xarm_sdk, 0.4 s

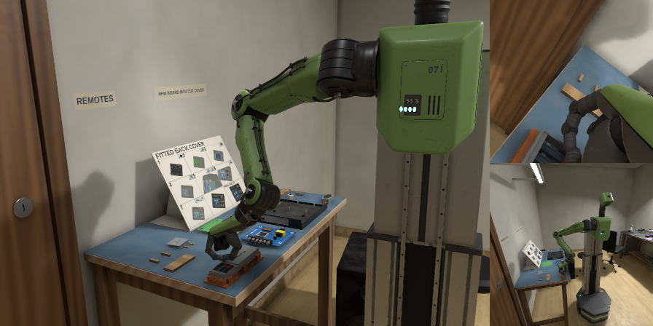R 127 -461 46, 1 -4 -100, -1 -100 4, 0, tips 17 41 106, 23 48 106, 6 45 62, -10 43 55. Base. Camera 973 80 534, -85 -47 -22, -48 88 -3
arm.set_servo_cartesian([126.9, -460.7, 46.3, 177.6, -0.5, -0.6])
arm.set_gripper_position(0)
arm.move_thumb(16.8, 40.6, 105.8)
arm.move_index(23.5, 48.3, 106.5)
arm.move_middle(6.4, 45.0, 62.4)
arm.move_ring(-10.0, 43.2, 55.2)
base.move(0.0, 0.0, 0.0)

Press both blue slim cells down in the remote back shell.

arm.set_servo_cartesian([126.8, -460.6, 53.6, 177.6, -0.6, -0.6])
arm.move_thumb(18.9, 48.5, 101.8)
arm.move_index(20.4, 44.4, 103.5)
arm.move_middle(6.4, 45.0, 63.2)
arm.move_ring(-10.0, 43.4, 55.7)
